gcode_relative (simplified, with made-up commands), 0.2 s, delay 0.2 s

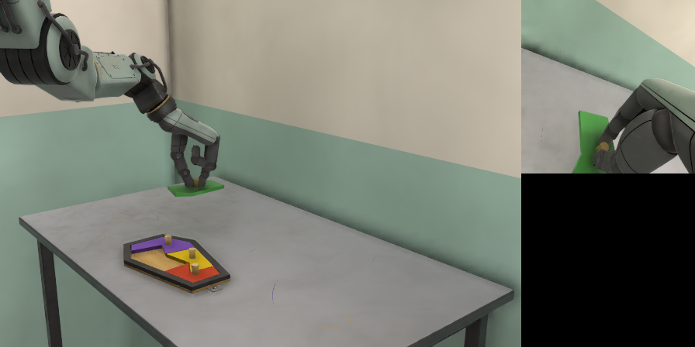R 685 167 116, 1 1 -100, 76 -64 0, 2, tips 20 39 148, 22 66 150, 8 54 76, -13 52 68. Camera -254 -688 483, 78 57 -27, 59 -81 0

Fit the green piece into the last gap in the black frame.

G91 G1 X-17.9 Y-5.4 Z-4.8 A0.2 B-0.5 C-8.5 S0.0
